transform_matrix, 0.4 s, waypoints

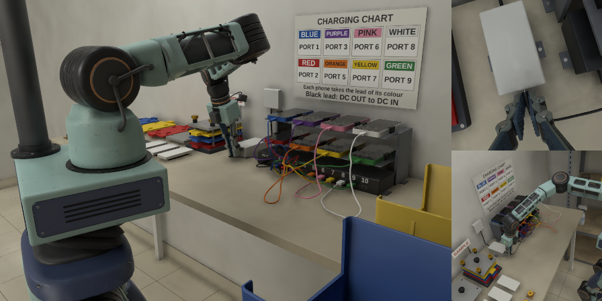R 540 426 33, 27 7 -96, 24 -97 0, 9. Base. Camera -117 -689 417, 47 84 -28, 87 -50 -3
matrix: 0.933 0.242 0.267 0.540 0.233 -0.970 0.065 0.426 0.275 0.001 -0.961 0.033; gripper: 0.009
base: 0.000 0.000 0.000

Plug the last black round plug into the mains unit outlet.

matrix: 0.928 0.242 0.283 0.546 0.231 -0.970 0.073 0.427 0.292 -0.002 -0.956 0.033; gripper: 0.000
